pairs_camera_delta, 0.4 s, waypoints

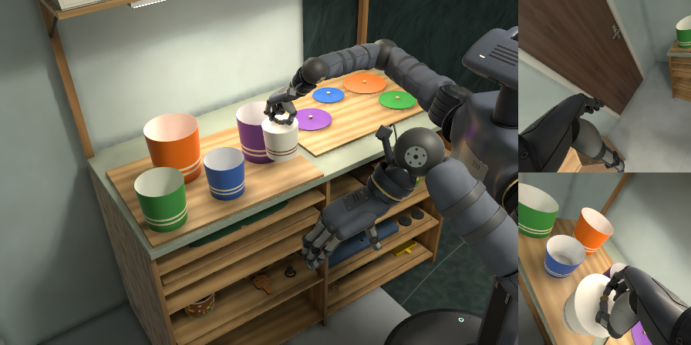R 64 -148 1625, 4 80 60, -86 -28 43, 3, tips 18 34 106, 18 58 108, 7 45 63, -10 43 56, -22 41 51. L 143 131 908, 6 81 59, 99 -12 6, 96, tips 15 12 123, 21 -106 124, 4 -106 125, -13 -107 122, -28 -104 102. Base. Camera 1056, -6 -80 -59

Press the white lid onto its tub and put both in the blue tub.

R: position x=-71 y=-18 z=-56 rotation rx=-0.6 ry=-6.8 rz=-4.5 grip=-2 thumb thumb_x=+0 thumb_y=+3 thumb_z=-2 index index_x=+1 index_y=-4 index_z=-2 middle middle_x=+0 middle_y=+0 middle_z=+0 ring ring_x=+0 ring_y=+0 ring_z=+0 little little_x=+1 little_y=-1 little_z=+1 | L: position x=+1 y=+1 z=-1 rotation rx=+0.1 ry=+0.0 rz=+0.0 | base forward=+0 left=+0 turn_left=+0.0
